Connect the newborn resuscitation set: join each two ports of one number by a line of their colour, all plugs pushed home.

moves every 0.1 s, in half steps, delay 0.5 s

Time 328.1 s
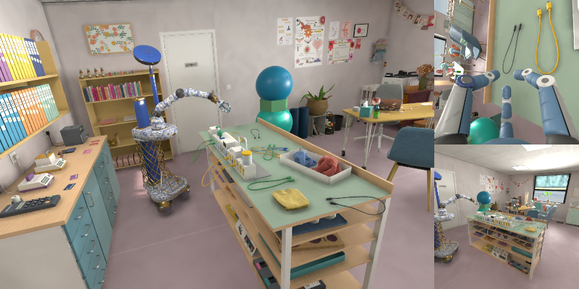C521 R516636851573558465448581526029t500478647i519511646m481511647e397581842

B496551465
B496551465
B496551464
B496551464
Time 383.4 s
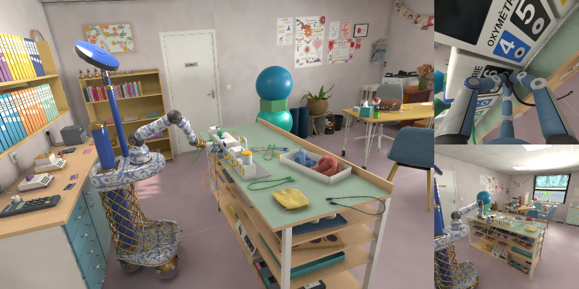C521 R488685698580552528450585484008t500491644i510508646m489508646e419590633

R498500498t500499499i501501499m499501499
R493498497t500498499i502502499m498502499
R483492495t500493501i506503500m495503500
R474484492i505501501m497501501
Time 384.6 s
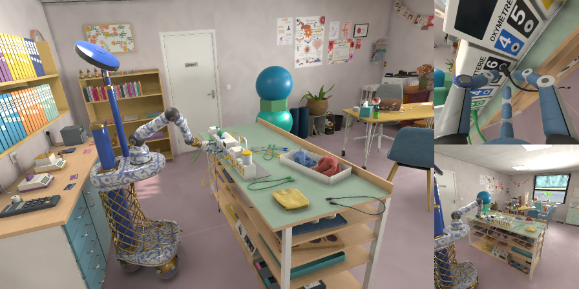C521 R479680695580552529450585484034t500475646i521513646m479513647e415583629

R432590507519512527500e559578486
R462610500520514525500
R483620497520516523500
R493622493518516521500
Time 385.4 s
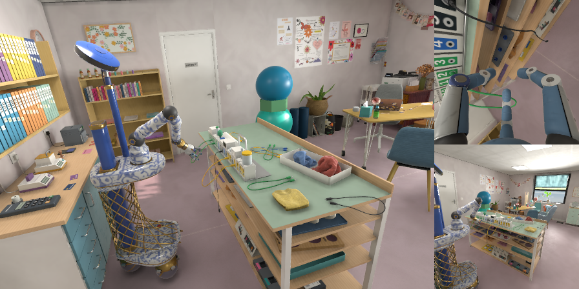C521 R440696698555575537422562492044t500470647i526515646m474515647e416585627

R527614477517518515500e469628444
R541606469514518514500e467600461
R560590458510516511500e473566474
R573570451508514509500
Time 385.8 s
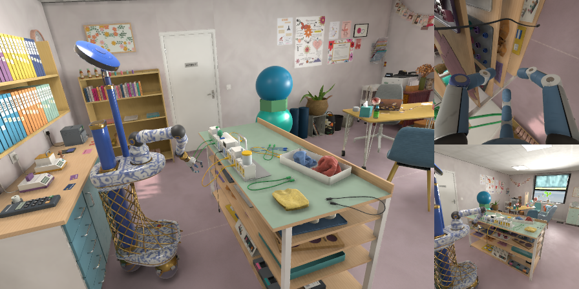C521 R440719697550577540414551509044t500470647i526515646m474515647e424617617

R566548457505512505500
R547528468503508504500
R524512484
R507502495
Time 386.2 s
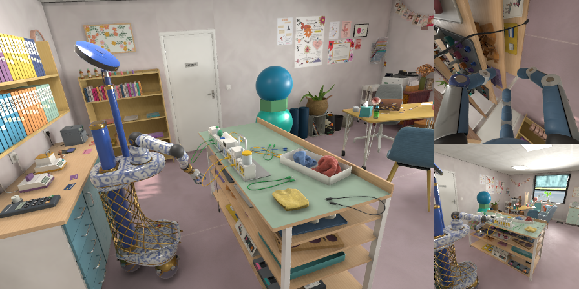C521 R446748693546578543411536530044t500470647i526515646m474515647e419644606

hold
hold
R500502500
R500510500e500512498
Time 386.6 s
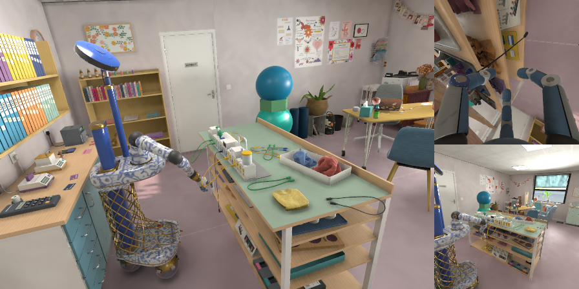C521 R459759684546578543413530539044t500470647i526515646m474515647e416652604

R500522500e500522498
R500532500e500532500
R502540500e498540500
R500550500e496550501
R498546500e498546500
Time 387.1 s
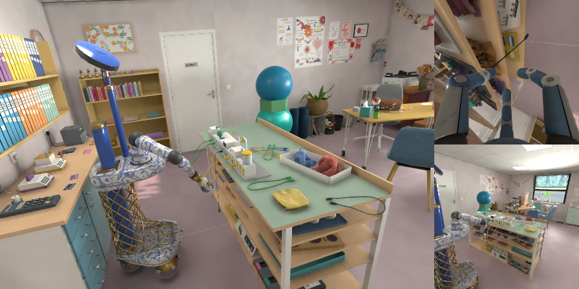C521 R460760683546578543413530539044t500470647i526515646m474515647e416652604

R500542500e500542500
R500540500e500540500
R500538500e500538500
R500538500e500538500
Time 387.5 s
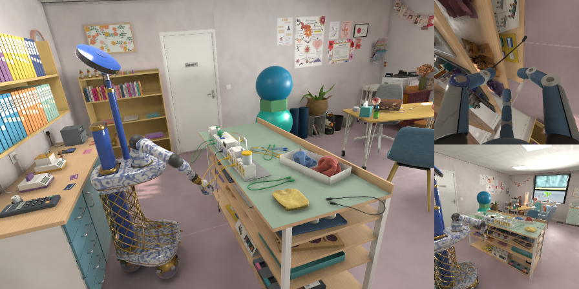C521 R460766683546578543413530539044t500470647i526515646m474515647e415659604

R500538500e500538500
R500536500e500536500
R500534500e500534500
R500534500e500534500
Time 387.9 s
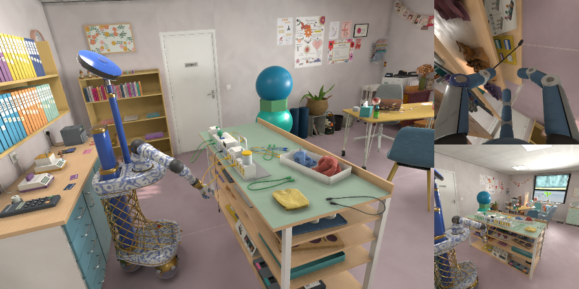C521 R460776683546578543413530539044t500470647i526515646m474515647e415669605

R500534500e500534500
R500532500e500534498
R500534500e500536498
R500538500e500538500
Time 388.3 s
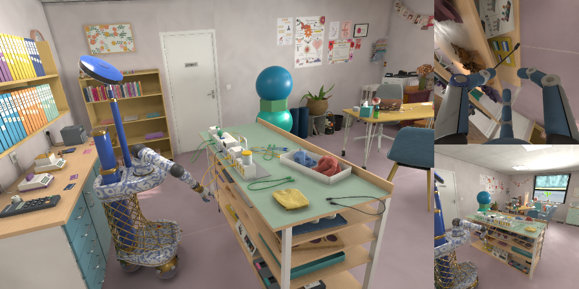C521 R460786683546578543413530539044t500470647i526515646m474515647e415678605

R500538500e502536500
R500538500e502538500
R500540500e500540500
R500536500e500536500
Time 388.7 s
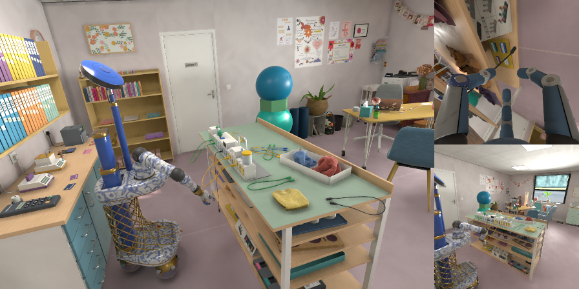C521 R460793683546578543413530539044t500470647i526515646m474515647e415685605

R500526500e502528498
R500514500e504516497
Re502504500
hold
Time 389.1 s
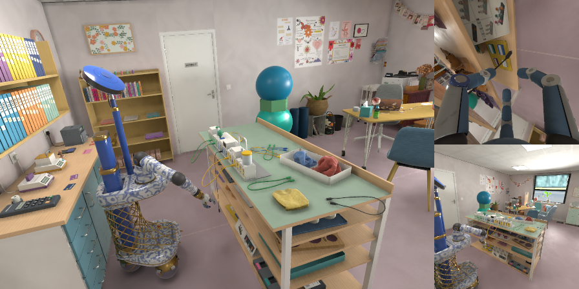C521 R460802683546578543413530539044t500470647i526515646m474515647e415694605

hold
hold
hold
R510514513496500499500
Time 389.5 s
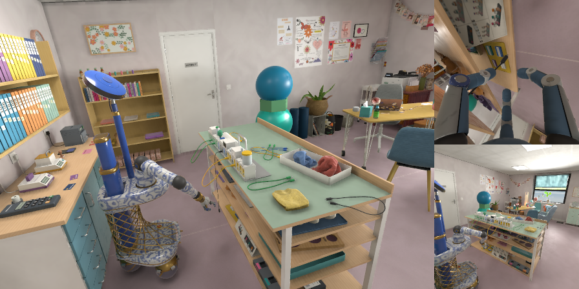C521 R460808683546578543413530539044t500470647i526515646m474515647e415700604

R520528525487500496500
R526538536481502495500
R531544540479502495500
R533546539481502495500e519516604
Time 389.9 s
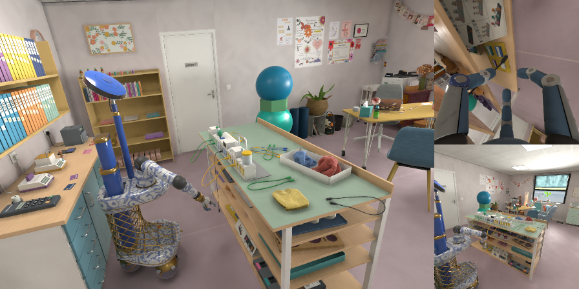C521 R460808683546578543413530539044t500470647i526515646m474515647e416700604

R532544535485502496500
R524538524491500497500
R518530513496500499500
R511516504
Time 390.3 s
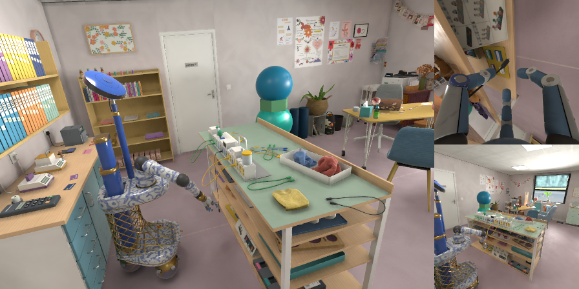C521 R464813688547580536414534537044t500470647i526515646m474515647e419702615

hold
hold
hold
R505510503t500503500i498499500m502498500
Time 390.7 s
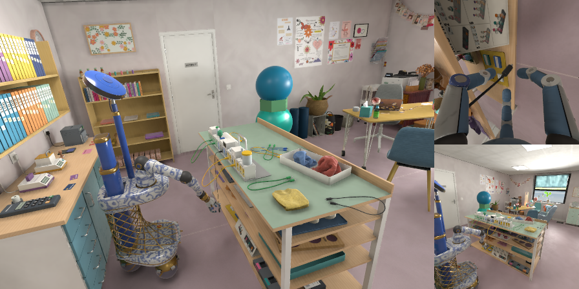C521 R471824695549583527414540533044t500470647i526515646m474515647e421706634

R509518505t500508500i494496500m507496500
R511520504t500512500i490494500m510494500
R509516505500500498500t500512500i490494500m511494500
R505510503t500512500i489494500m511494500
Rt500503499i495497498m505497498
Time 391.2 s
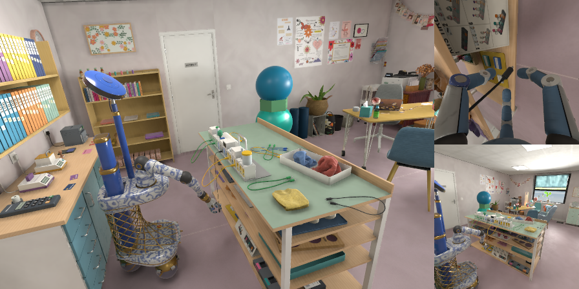C521 R472826695549583526415540533044t500470647i526515646m474515647e421708636

Rt500512494i484491491m516491491
Rt500519488i476486483m524486482
Rt500524485i472484478m528483477
Rt500524485m528483477
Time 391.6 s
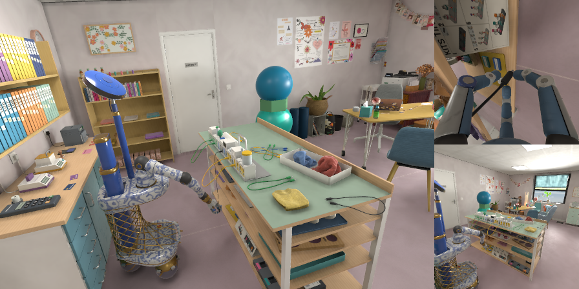C521 R474829696549583526415540533027t500480647i519511647m481511647e419712640

Ri473485478m528483477
hold
Ri472484478m528482477
hold
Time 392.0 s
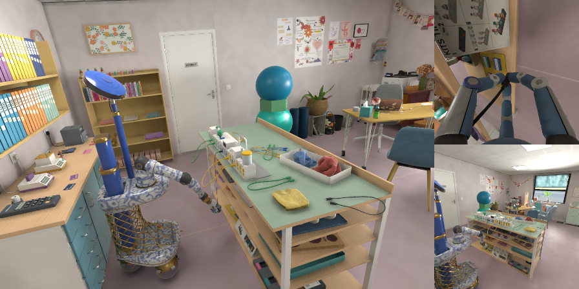C521 R474830696550583526415541533008t500488645i511506645m489507645e419712640

hold
R500496500
R493474497
R483448497500498500500
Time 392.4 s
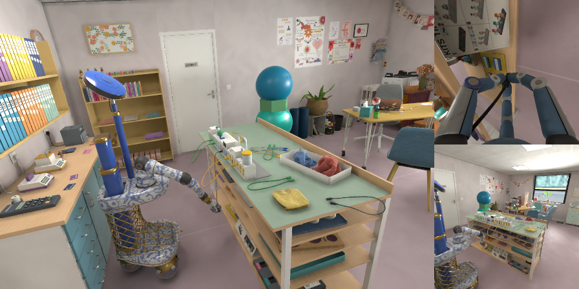C521 R474830696550583526415541533007t500489645i510506645m490507645e419712640

R474422504500490498500
R468404517495480497500e531410479
R464394528493472495500e530396495
R461392537491464495500
R460392541491460493500
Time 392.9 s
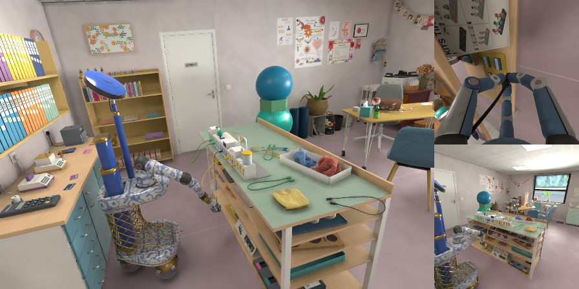C521 R474828696550583526415541533007t500489645i510506645m489507645e420710639

R460392543491460493500
R460392543491460493500m527481477
R462390539488460490500
R463386534485460484500e479372546
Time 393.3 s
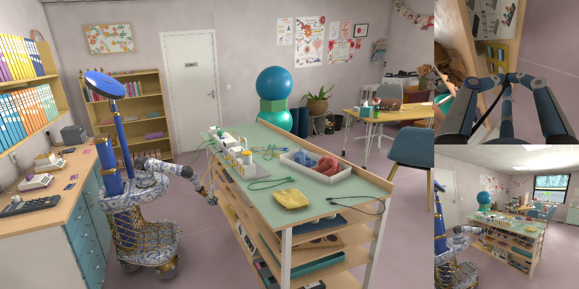C521 R467808700549582530413544520007t500489645i510506645m489507645e426692633

R468384528481460481500e466368554
R472382517476458478500e451366549
R478380502473458474500e434366541
R486380486473458472500e420368529
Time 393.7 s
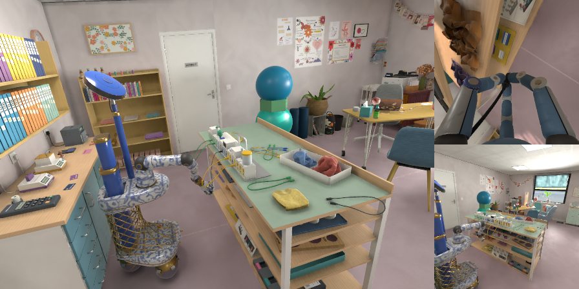C521 R459787708544582537413549494007t500489645i510506645m489507645e428668637

R495382470471460470500
R503386457469460471500
R509392446465460471500
R514396437463462472500i472484476m529483476
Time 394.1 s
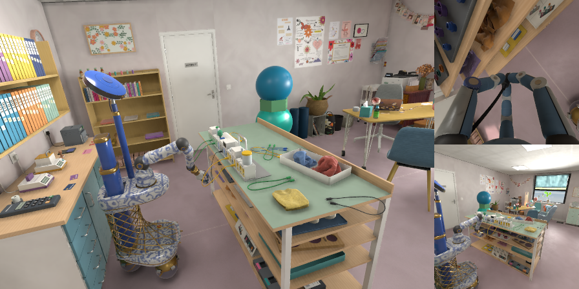C521 R451762714543581540427557463007t500489645i510506645m489506645e421640646

R519400430463464474500
R522404423461464474500
R523406421461464472500
R526410423459466472500
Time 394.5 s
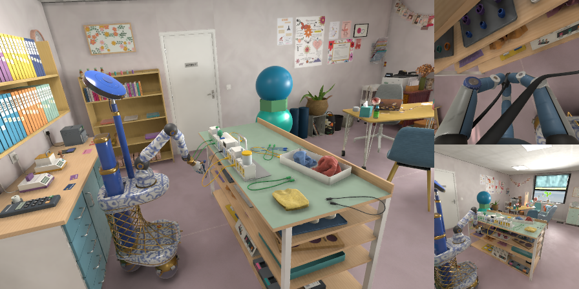C521 R448734708549579536461557428007t500489645i510506645m489506645e402614650

R529412420459468472500
R533414419457468475500
R537418417455470475500
R545428418455472475500
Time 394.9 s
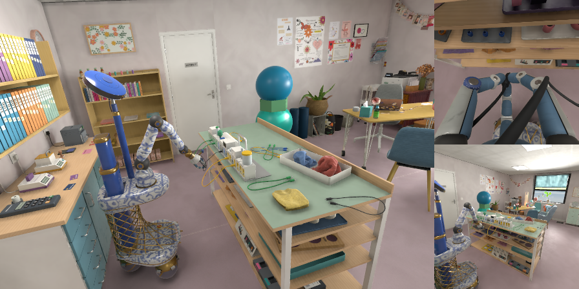C521 R452713692556577529495539408007t500489645i510506645m489507645e379598647

R553438414456472477500
R567452414458474477500
R579466416461474474500
R588484421467476471500
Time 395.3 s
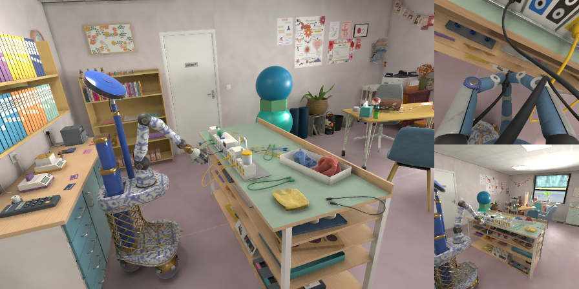C521 R458694675565573522525507403007t500489645i510506645m489507645e362592643

R591496424472478468500e570524470
R587512435477480469500
R577526451482484475500
R554538471489492484500
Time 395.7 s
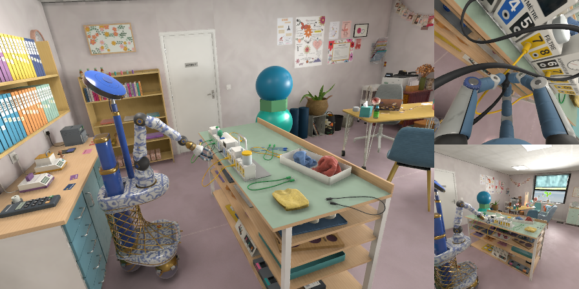C521 R470681657574566513542469415007t500489645i510506645m489507645e360591638

R529544493
R512530502
Rt500519489i477487482m524485482
Rt500516491i480489486m521487486
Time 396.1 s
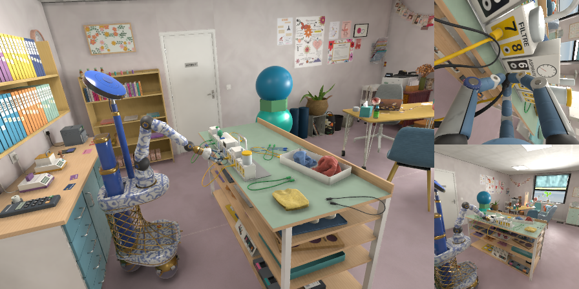C521 R490679641585551515547443433007t500489645i510506645m489507645e374596630

R500500502
hold
hold
hold
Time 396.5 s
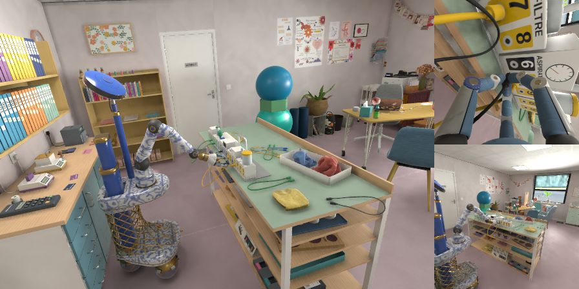C521 R498686638587546516545436437007t500489645i510506645m489507645e385602628

hold
hold
hold
hold
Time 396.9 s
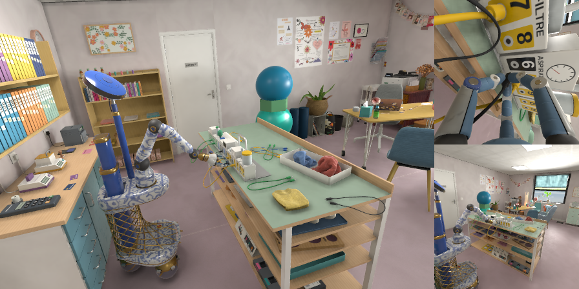C521 R498687638588546516544436437008t500489645i510506645m489507645e385602628

R502502502505496491500
R503502504507494483500
R505502505507494481500t500518490i478488484m523486484
R507504505505494483500t500520488i476486481m526485481
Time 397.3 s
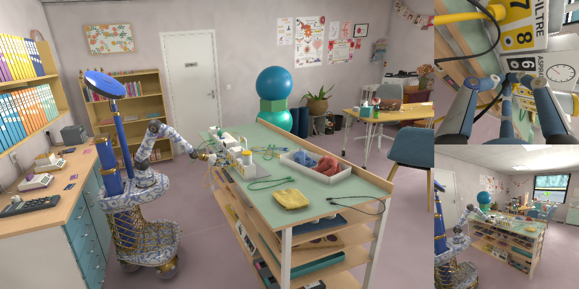C521 R498687638588546516544436437008t500489645i510506645m489507645e385602628

R511504504t500522486i473485478m528483478
R515502506t500517490i478488484m522487484
R517498507496500499500t500516491i480489486m521487486
R515500506493500497500
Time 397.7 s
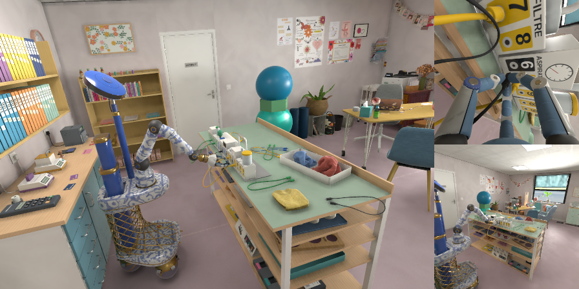C521 R499686638590540519542436436008t500489645i510506645m489507645e386603627

R511500504489500496500
R511500502485500494500
R509500505483500495500t500518489i478488484m523486483
R509500505481500493500t500519489i477487483m524486482
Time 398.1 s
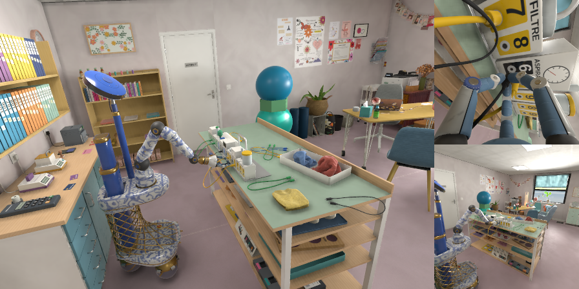C521 R501687639592532521538434435007t500489645i510505645m490507645e390605625

R509500505470498491500t500522487i474486480m527484479
R511502504459498486500t500524485i471484477m529483476
R513502506461500486500
R513502506474502490500
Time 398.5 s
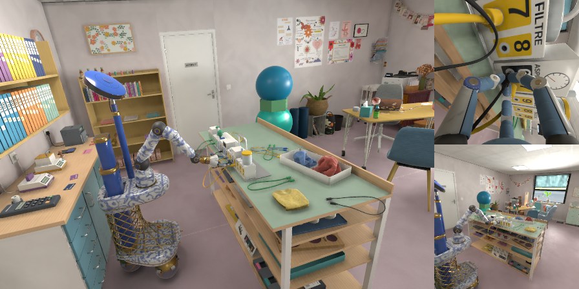C521 R503687640593531518536428441008t500488645i510505645m489506645e392606628

R513500504509500503500i472484477
R514498502541500514500
R514498500558500517500
R514500500559500517500
